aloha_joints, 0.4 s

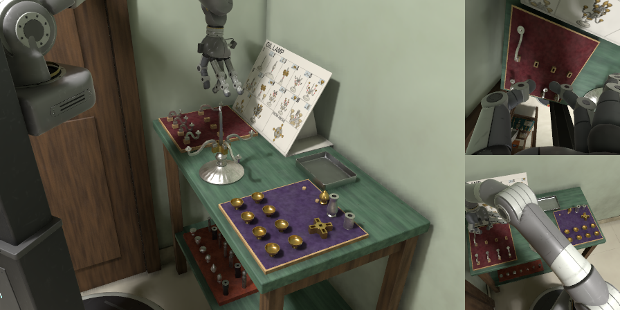R joints 10 62 5 67 -22 68 89, 714 -75 160, -11 5 -99, -40 -92 0, 25, tips 0 -26 176, 30 122 159, 0 23 178, -30 125 156. Torso joints 919. Base. Camera -516 -772 712, 77 38 -51, 44 -90 -1
[0.182, 1.084, 0.093, 1.170, -0.379, 1.183, 1.554, 0.17, 0.000, -0.026, 0.176, 0.030, 0.122, 0.159, 0.000, 0.023, 0.178, -0.030, 0.125, 0.156, 0.919, 0.000, 0.000, 0.000]

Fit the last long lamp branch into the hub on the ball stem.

[0.090, 1.304, 0.050, 0.843, -0.324, 1.321, 1.768, 0.17, 0.000, -0.025, 0.176, 0.030, 0.125, 0.156, 0.000, 0.023, 0.178, -0.030, 0.125, 0.157, 0.919, 0.000, 0.000, 0.000]
